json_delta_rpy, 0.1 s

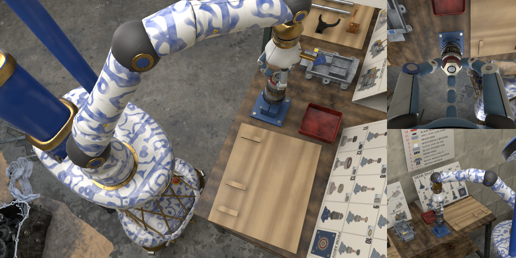R 378 455 205, 2 0 -100, -44 -90 -1, 40, tips 0 -28 146, 24 14 147, -24 14 147. Base. Camera 511 -13 919, -32 27 -91, 83 55 -13

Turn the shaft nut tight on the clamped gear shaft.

{"arm": {"rotation": {"roll": -0.2, "pitch": -0.1, "yaw": 11.0}}}
